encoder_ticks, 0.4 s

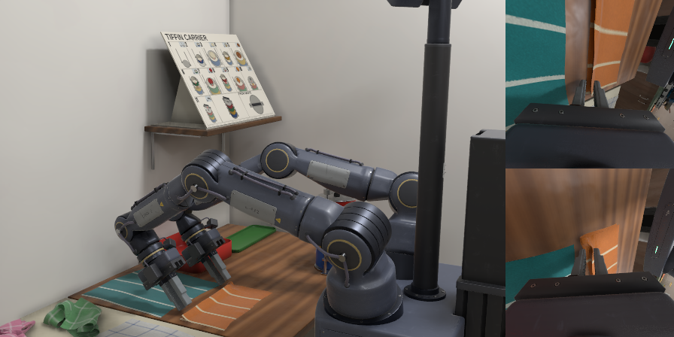R joints -15 82 -10 39 2 101 107, 508 -43 27, -64 1 -76, -76 1 64, 14. L joints -4 75 -2 49 -12 98 -78, 505 146 27, -64 1 -77, -77 1 64, 14. Torso joints 516. Base. Camera -327 1354 625, 46 -87 -18, -88 -47 1
1876,2985,1933,2496,2071,3203,3270,14,2006,2898,2026,2602,1909,3168,1160,14,516,0,0,2048

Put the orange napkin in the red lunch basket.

1876,2992,1929,2430,2067,3236,3269,14,1997,2899,2026,2548,1904,3194,1156,14,516,0,0,2048
